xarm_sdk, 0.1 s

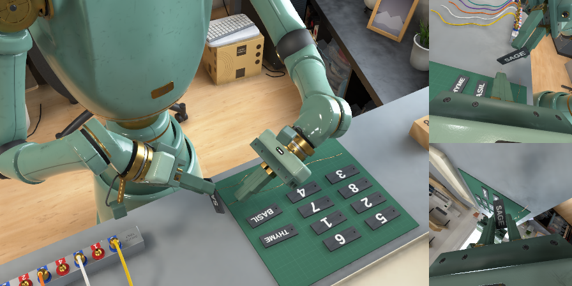R 438 -105 82, 47 67 -58, -74 -7 -67, 24. L 477 -42 49, -10 -84 -54, -99 12 1, 0. Camera 840 -399 744, -53 42 -74, 62 78 0
right.set_servo_cartesian([437.8, -104.6, 82.4, -131.0, 27.4, -56.7])
right.set_gripper_position(183)
left.set_servo_cartesian([476.9, -42.0, 48.7, 179.4, -57.3, -96.2])
left.set_gripper_position(0)

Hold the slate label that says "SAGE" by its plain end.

right.set_servo_cartesian([437.8, -101.7, 79.0, -133.9, 32.3, -63.2])
right.set_gripper_position(0)
left.set_servo_cartesian([476.5, -41.4, 45.1, 179.7, -58.0, -96.4])
